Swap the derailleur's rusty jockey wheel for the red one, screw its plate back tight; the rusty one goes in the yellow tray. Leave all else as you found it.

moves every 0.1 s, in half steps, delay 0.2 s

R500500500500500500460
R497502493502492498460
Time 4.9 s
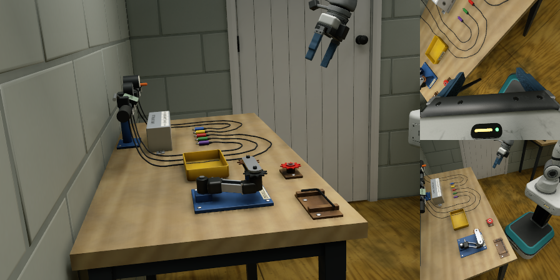C514 R577530584457590498555528578110e663425539

R494504485508482497460
R486510468517462494500
R479514449525438493460
R475518434532420490460
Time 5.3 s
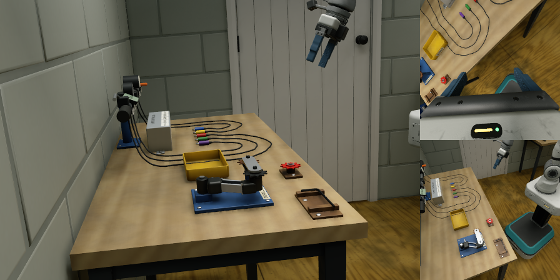C514 R576531582459591498548524584096e663425539

R476520428534414491460
R478520424533410493467
R481520423531408492500
R483520421531410492500
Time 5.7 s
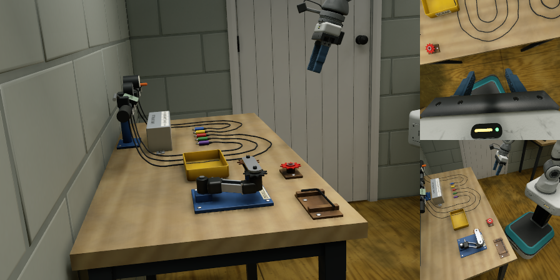C514 R571535568467594498494500600060e660425540

R487518421531410494500
R491518420531408496500
R495520421531408496500
R497520421529408496500
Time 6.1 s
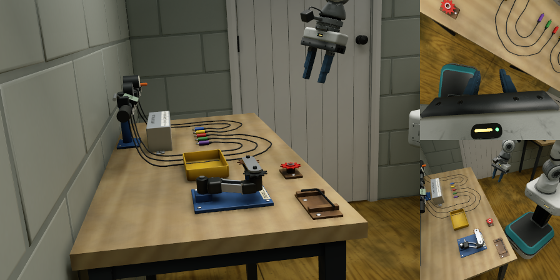C514 R568539552473596500433481571040e656425540

R499520421529408494500
R503520422529408496500
R505518422529408496500
R509518422529408496500
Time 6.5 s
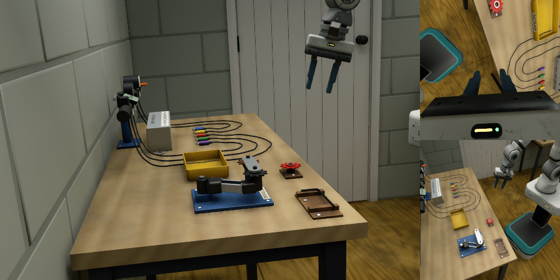C514 R567544535475597504403475507040e652425537

R509520422529408498500
R505522424529410498500
R501520423529410498500
R495520421529410498500
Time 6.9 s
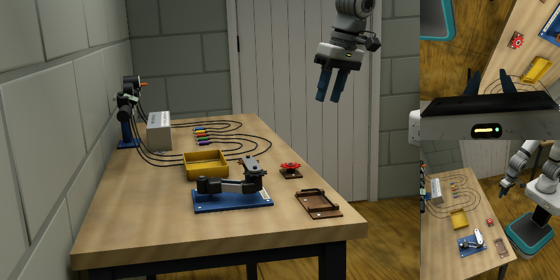C514 R568548519473596508422483440040e648426533

R493520420528410500500
R491520420528410500500
R489520420528410500500
R488522415528412502500
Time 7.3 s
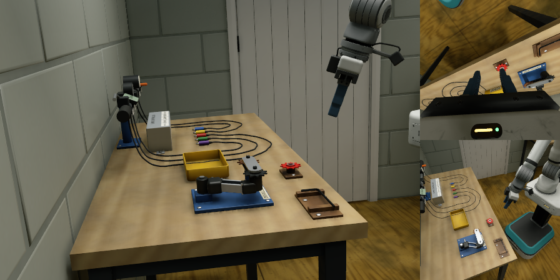C514 R567552502469594510476502403040e642428527

R488522413530412504500
R488522413531410506500
R488522413531410506500
R488522411531412506500
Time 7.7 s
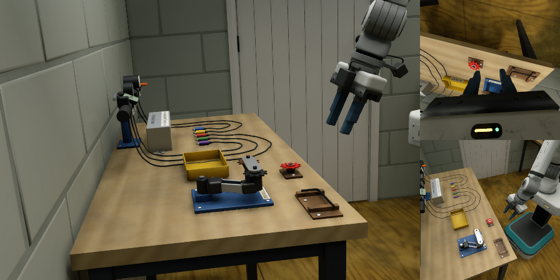C514 R564557484462592508540524411040e635431517

R489522409531414506500
R488524411531416508500
R488524415531420510500
R489520432525434510500
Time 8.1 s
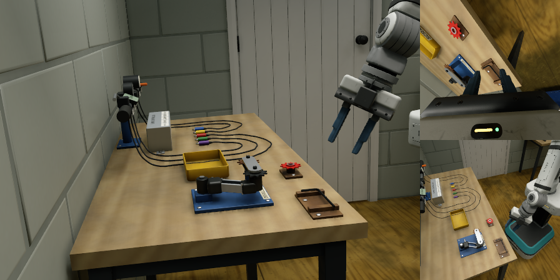C514 R561562466455589502581542460040e631436506

R493514452517454506500
R498508473510476503500
hold
R500500498500498500500
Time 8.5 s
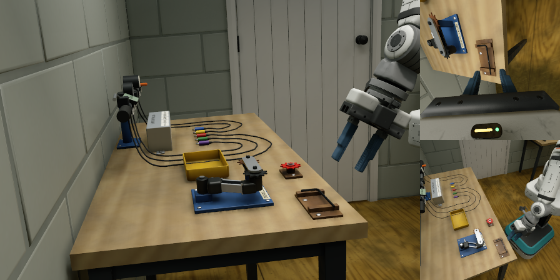C514 R559566453450587497587550505040e627441497

hold
hold
R500502502500500500470
R492512503
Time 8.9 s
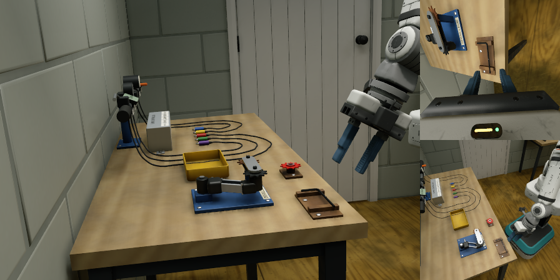C514 R559566452450587496586550507040e627442496

R481526503
R471542502
R465552503498500500481
R469548502
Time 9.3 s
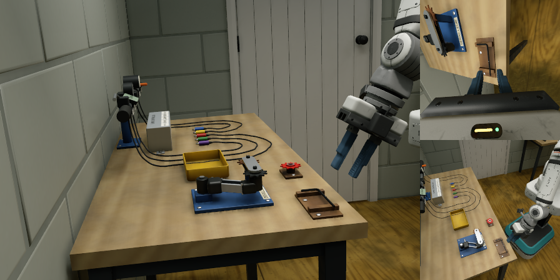C514 R556570453450587496586550507024e625443495

R476538501
R484526498500498502500
R488520498
R492514501
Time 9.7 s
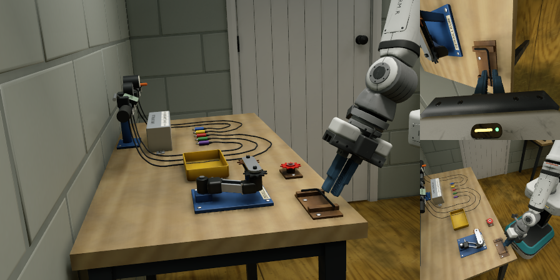C514 R550579453450587496586550507010e617450491

R494510499
hold
hold
hold
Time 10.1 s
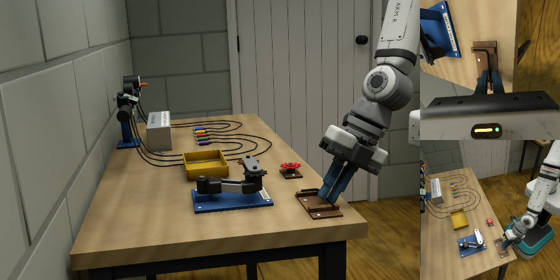C514 R548582453450586495586550507010e614452490

R498502500500500500490
hold
hold
hold
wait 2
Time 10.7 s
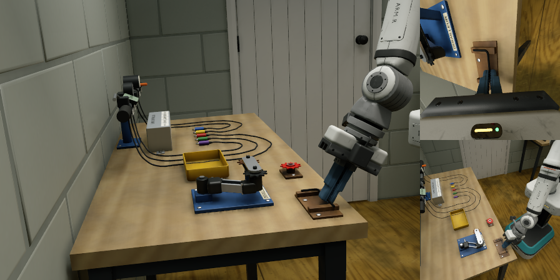C514 R548582453450586495586550507003e614453489

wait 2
R500494500498502500500
R500486502494506497500
R495470503484518496500
R489458505473530494500
R483454508461542490500
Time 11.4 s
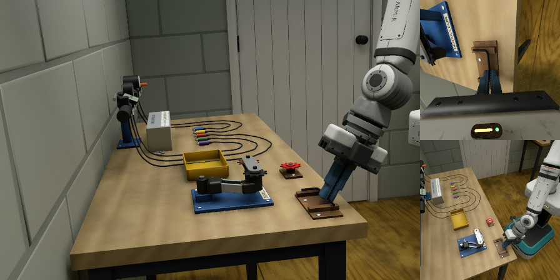C514 R548581453450587495587550505003e615452490

R478454513453550487500
R473460516450556485500
R471464518448558484500
R469468518448558482500
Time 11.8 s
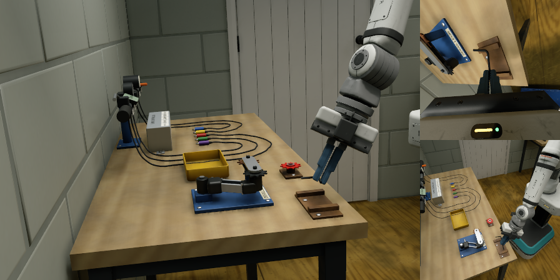C514 R545572455453587486585541468003e616446498

R467470520448556482500
R465472521448556482500
R463474521446558482500
R461474521446558482500
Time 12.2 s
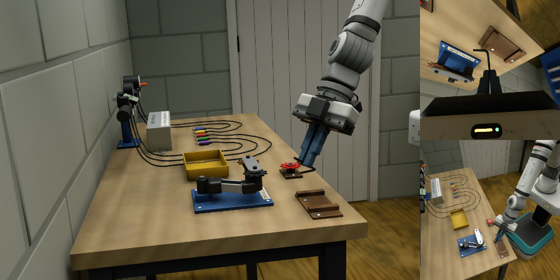C514 R539565458454584472565511424003e616443506

R460474523446558484500
R460476525446556484500
R460478527444556484500
R458478526444556484500
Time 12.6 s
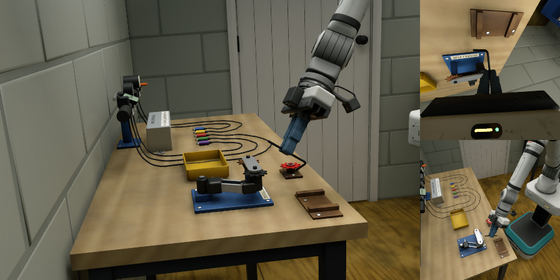C514 R531560463449576461526470408003e613443512

R456480526442554484500
R456482528441552486500
R455486530443552486500
R460494527447548488500
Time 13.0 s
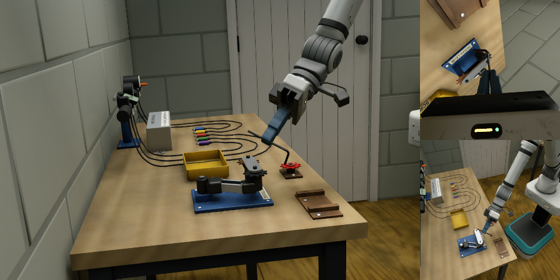C514 R522555469439565454485434426003e610443516

R466502523455540490500
R480510515471524494500
R491510507486512498500
hold
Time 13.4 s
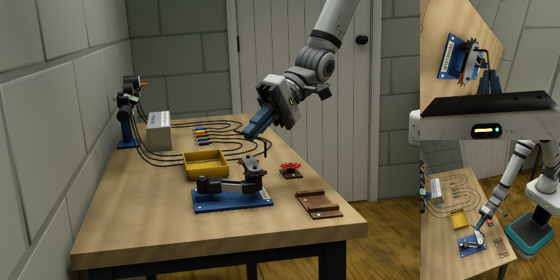C514 R514554474428553454459415466003e606446517

R500502500
hold
hold
R493502489500498500500
R487506480500496500500
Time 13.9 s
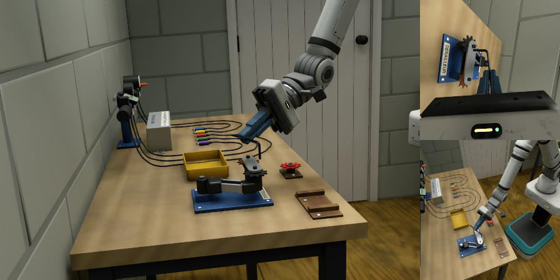C514 R512556475426550455457414474003e604448517

R488508482
R493508493
R496504497
R496504499
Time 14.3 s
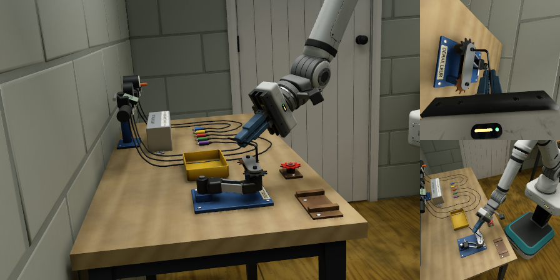C514 R510557473427551454457414473003e602449516

hold
R498502500
R498502498
R498502498
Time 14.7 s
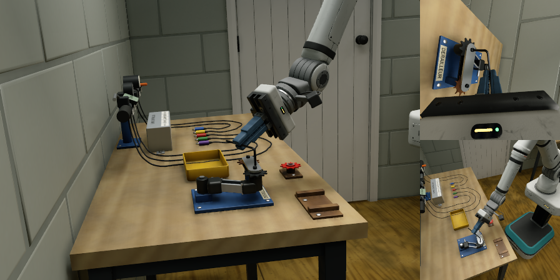C514 R509558472427550454458414473003e601450516

R500502500
hold
R502502502
hold
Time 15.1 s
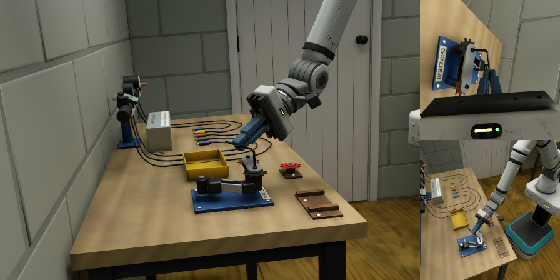C514 R509558472427550454458414473003e601451515

R502502500
hold
hold
R500502500
hold
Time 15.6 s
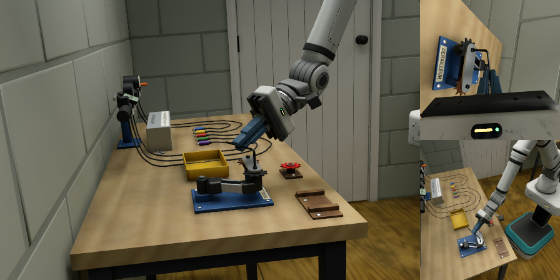C514 R509558472427550454458413473003e600451515

R500500502
hold
R500500500
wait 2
R498498498500494500500
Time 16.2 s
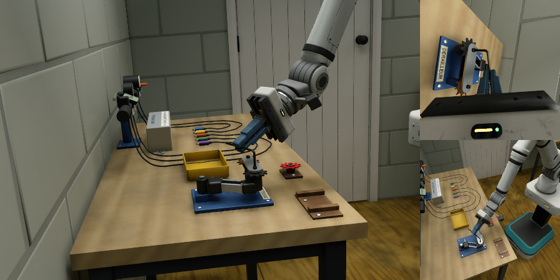C514 R509559472427550454457414473003e600451515

R497498495500486500500
R493500493500478500500
R493500493500476502500
R495500493500476502500
R495500493500476500500
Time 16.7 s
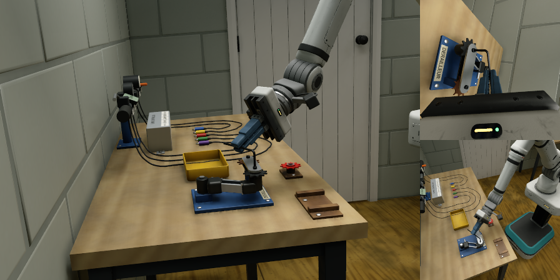C514 R508559471432550447460414469003e599452517

R495500491502476500500
R495500491502476500500
R495500491500476500500
R495500491500478500500
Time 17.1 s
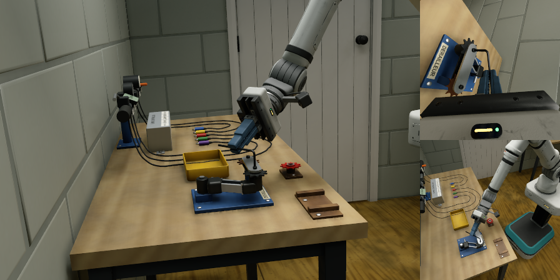C514 R507559470442550436466414463003e595455520

R497500492500478502500
R497500490500476502500
R497500490500476500500
R497500490502476500500
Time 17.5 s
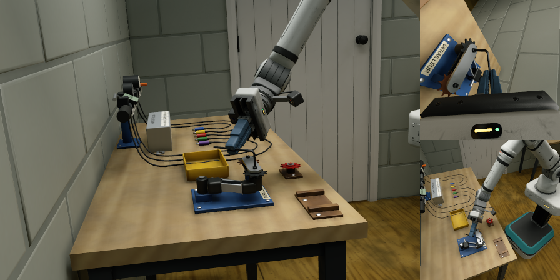C514 R506559468453550427473414458003e592458522

R499500490500476502500
R499500490500476500500
R499502490500476500500
R499502490500476500500
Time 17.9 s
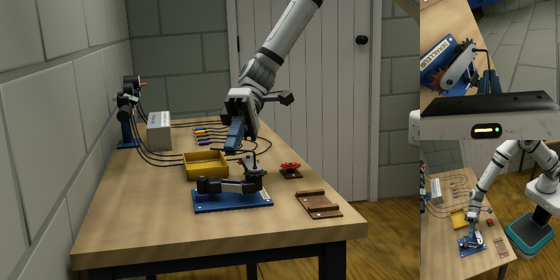C514 R505559466467550420481413453003e588462524

hold
R504500503502506502500
R505498507502518502500
R505496509502520500500
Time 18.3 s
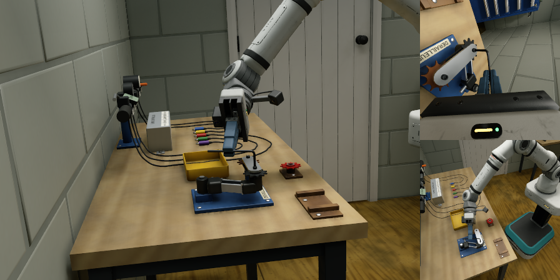C514 R504559464480550416488413452003e584466524

R503494507500516498500
R503492505500514500500
R501490504
R502490502500504500500
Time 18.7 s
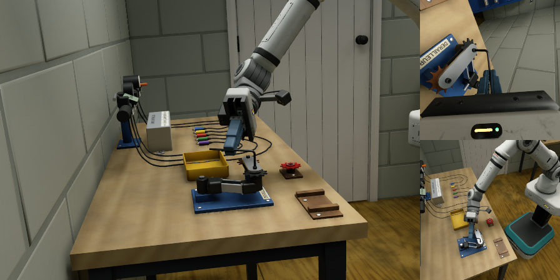C514 R505558466468550420482414453003e587462524

R500490502
hold
hold
hold
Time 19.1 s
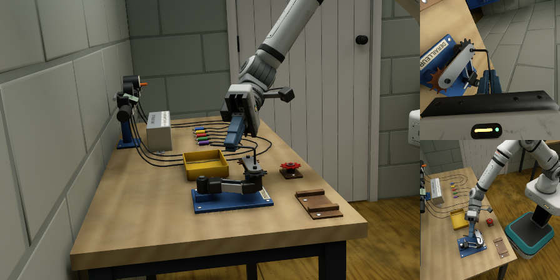C514 R505557466465550421481414453003e589460524

R502494502498502500500
R503488508498506500500
R506480527496518499500
R510476546494534501500
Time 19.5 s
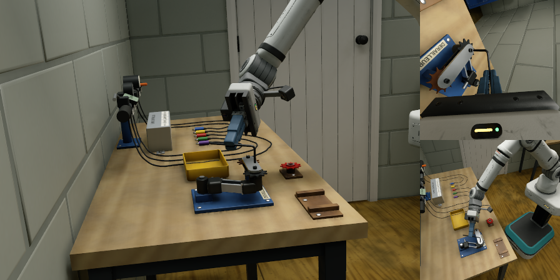C514 R505556467464550421480413454003e590460524

R516482569494548501500
R523494582496554499500
R521508580501550496500
R519516567505542495500
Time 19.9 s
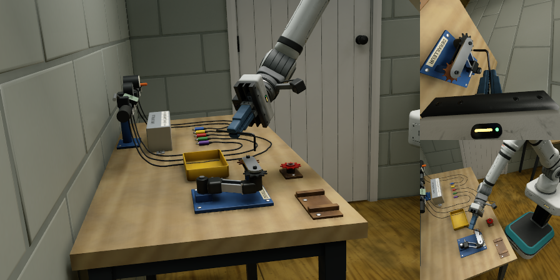C514 R508552478444547432469412465003e596452526

R510518542505526497500
R505514521502512498500
hold
R500502502500502500500
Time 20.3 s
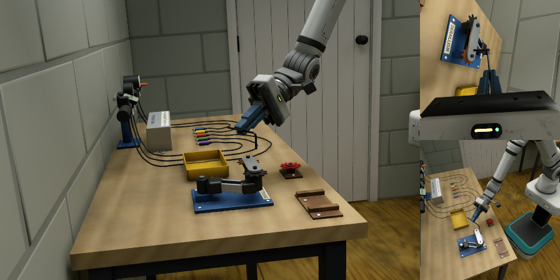C514 R512555490430550448459413472003e602447527

hold
hold
R487504504502500500500
R479506507
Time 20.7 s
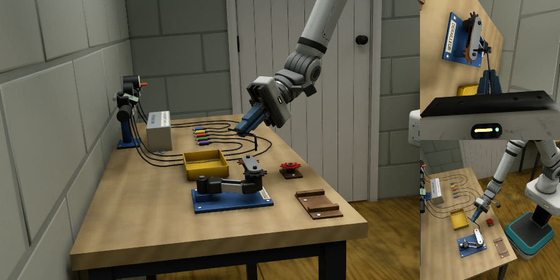C514 R512556490430550450458413472003e602447527

R481508505
R490506501
R494504497
R496504497
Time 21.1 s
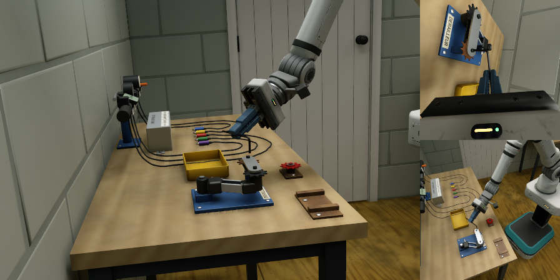C514 R508557491430550450458414472003e600449528

hold
R498502500
hold
R498502498
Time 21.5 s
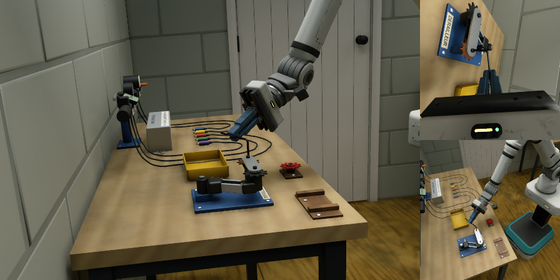C514 R508558491430550450458414472003e599450527

R498502500
R500502502
R502502502
hold
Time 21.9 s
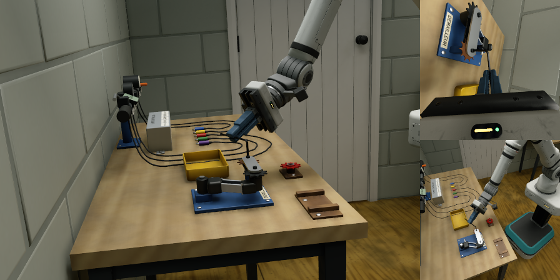C514 R507558491430550450458414472003e598450527

R502500500
R502500498
R500502498
hold
R500502502
hold
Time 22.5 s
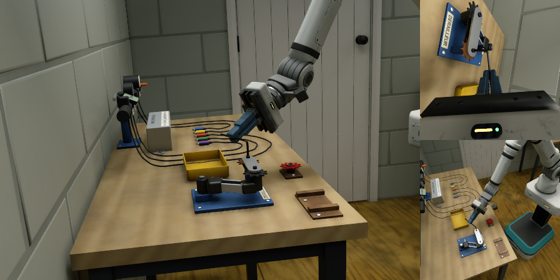C514 R507559491429550450459414472003e598450527

hold
R502500500
hold
hold
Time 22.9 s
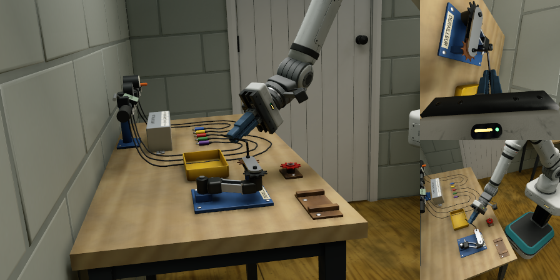C514 R507559491429550450458413472003e598451527

R498500498502494500500
R497500495502486500500
R493500493500478500500
R493500493500476500500
